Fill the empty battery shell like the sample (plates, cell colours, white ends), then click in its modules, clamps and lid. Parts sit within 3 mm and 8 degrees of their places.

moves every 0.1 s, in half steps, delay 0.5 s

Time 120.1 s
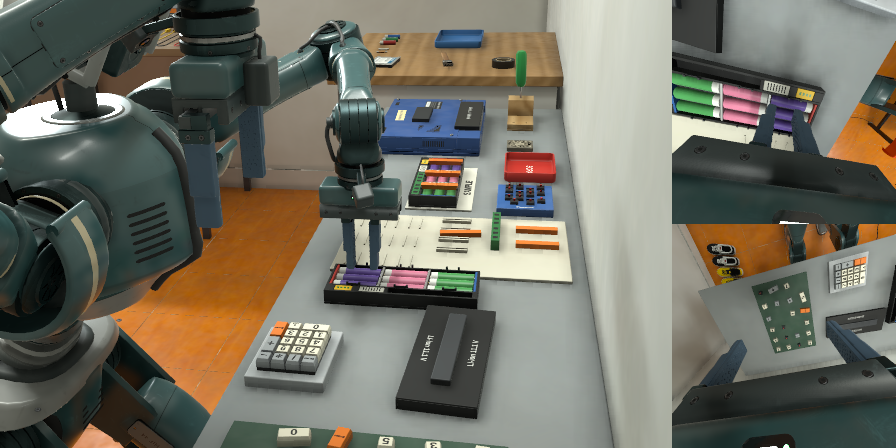C523 R476564419501600500521500598110e419540382 L507632523499600500402499520023e498567597

L595500576
L595500574
L588498566
L577500558
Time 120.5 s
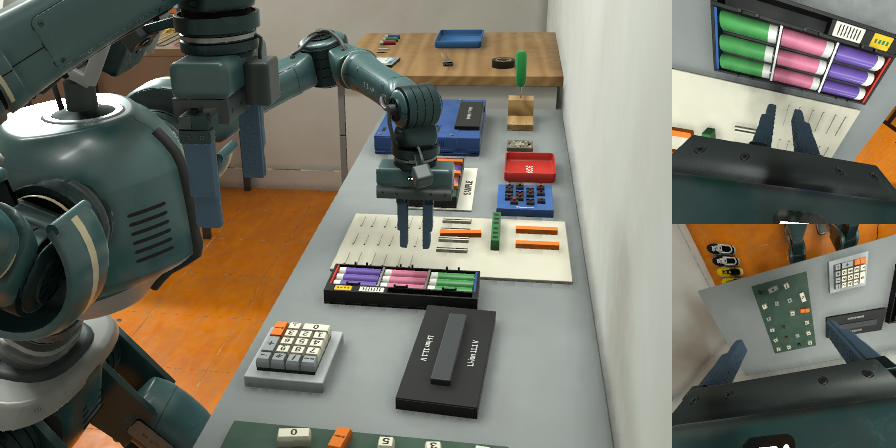C523 R476564419501600500521500598110e419540382 L531632542499600500402499520023e492572606

L556504541
L536508525
L518504510
L506502501
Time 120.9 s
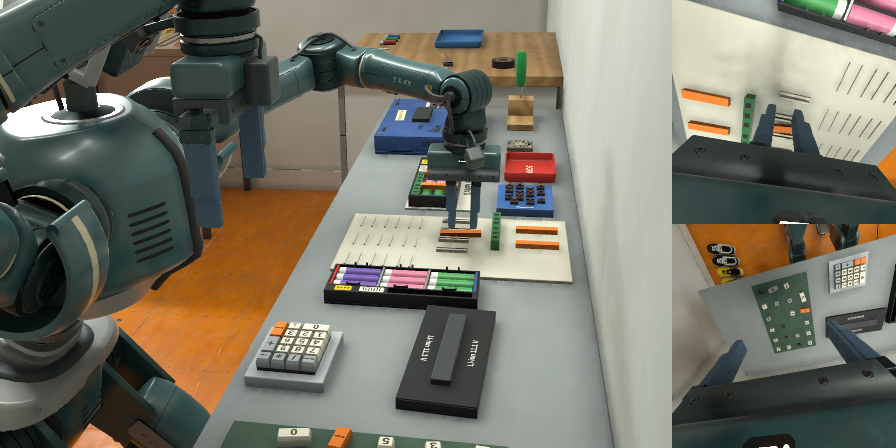C523 R476564419501600500521500598110e419540382 L548632556499600500402499520023e493574606

hold
hold
L500510498
L500518498
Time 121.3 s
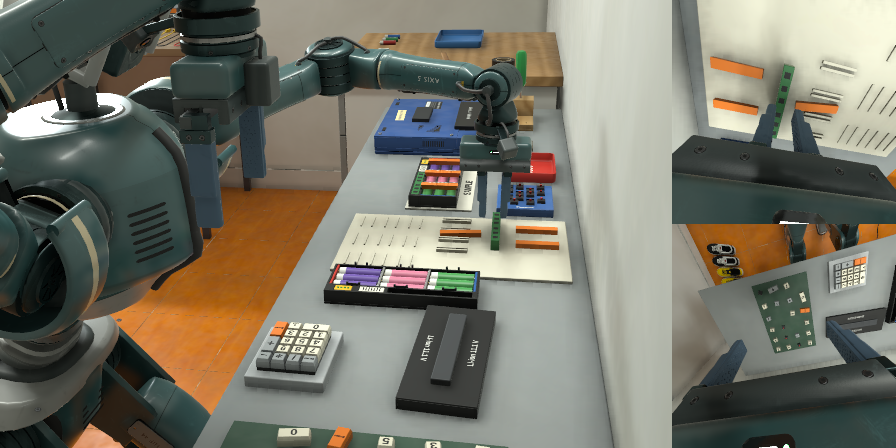C523 R476564419501600500521500598110e419540382 L561633566499600500402499520023e496575603

L502524500
L502522500
L500516500
L500510500500500500477
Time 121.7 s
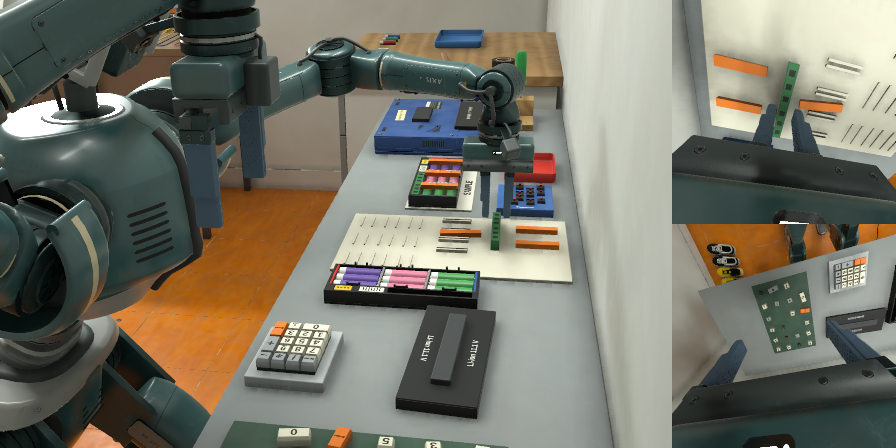C523 R476564419501600500521500598110e419540382 L562633566499600500402499520023e496575603

L500504500
hold
hold
L500496500
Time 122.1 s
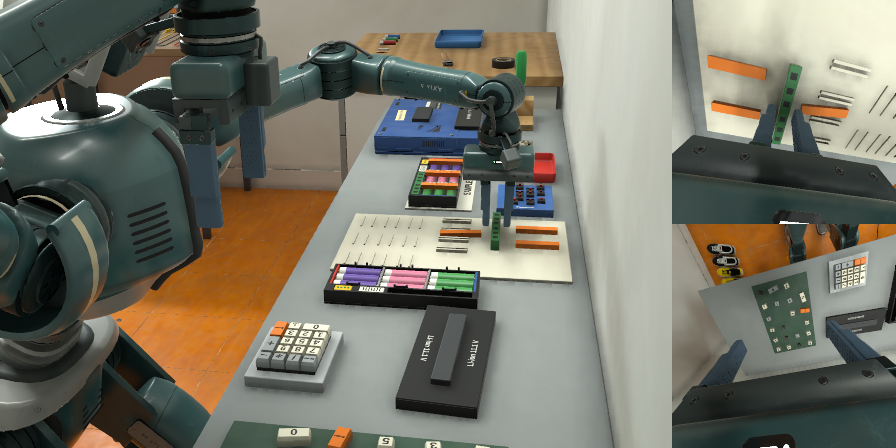C523 R476564419501600500521500598110e419540382 L562637566499600500402499520023e497577603

L500474498500498500500e498484498
L495450491500492500500e499476496
L479452465500472500500e497476496
L461472437500450500500e497480496
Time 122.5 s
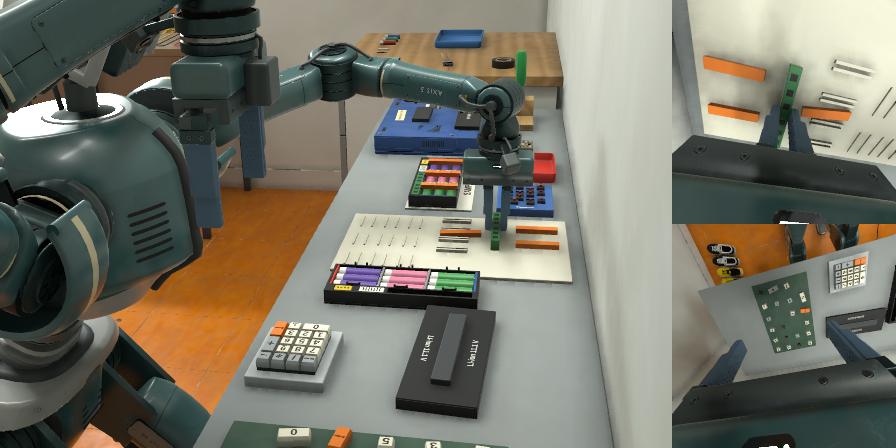C523 R476564419501600500521500598110e419540382 L562638566499600500402499520013e497577603

L450488420500436500500
L448496414498430500500
L447500412498430500500
L447500412498430500500
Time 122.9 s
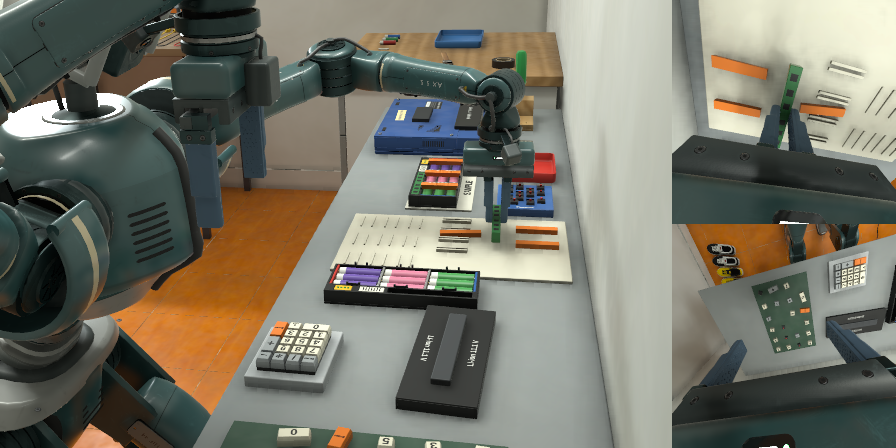C523 R476564419501600500521500598110e419540382 L561633565499600500402499518013e496575602

L447500412500428500500e517478465
L448500414500428500500e519474459
L447500412500428500500
L448500414498430502500
